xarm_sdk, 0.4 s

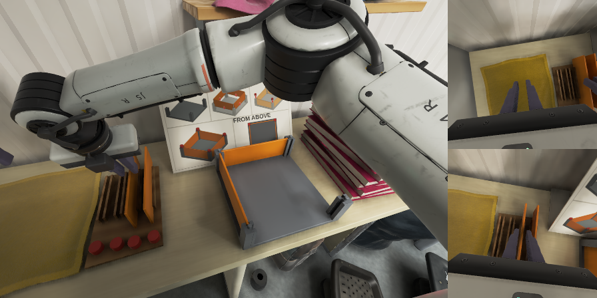R 510 134 92, 42 1 -91, 3 -100 0, 20. L 535 372 165, 25 1 -97, 2 -100 0, 20. Base. Head -15 42. Camera 151 -22 437, 72 -19 -67, -26 -97 0
right.set_servo_cartesian([510.1, 133.5, 91.5, -180.0, -24.8, 1.9])
right.set_gripper_position(135)
left.set_servo_cartesian([534.9, 371.8, 164.6, -179.8, -14.6, 0.9])
left.set_gripper_position(135)
base.move(0.0, 0.0, 0.0)
head.move(-15.1, 42.1)

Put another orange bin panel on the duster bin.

right.set_servo_cartesian([509.9, 133.9, 89.3, -179.9, -24.9, 2.1])
left.set_servo_cartesian([534.9, 371.9, 164.5, -179.9, -14.6, 0.9])
base.move(-0.1, -0.1, 0.0)
